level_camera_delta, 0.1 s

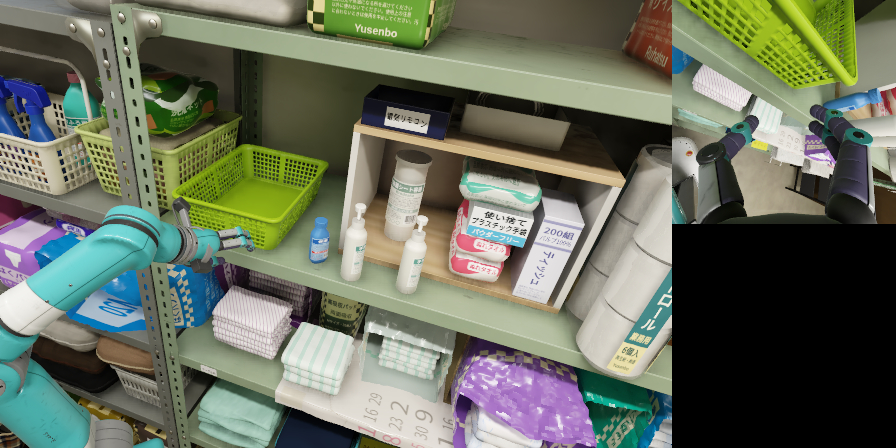R -141 464 627, 44 56 70, 76 -65 3, 52, tips 0 -33 122, 10 32 123, -10 32 123. Camera 1890, 5 52 85, 99 -10 0

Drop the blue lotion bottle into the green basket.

R526489500522525513501t500500500i500500500m500500500
